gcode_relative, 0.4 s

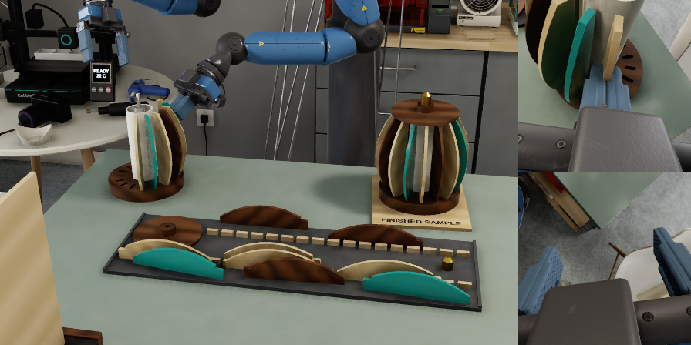R 549 23 1072, 3 53 -85, 85 43 31, 94. L 457 273 991, 77 34 -54, 40 -91 0, 5. Base. Camera 755 1780 1593, -28 -85 -43, -94 33 -2

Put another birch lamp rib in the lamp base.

T2 G91 G1 X0.5 Y0.4 Z0.0 A-0.3 B-0.1 C0.0 S17.1
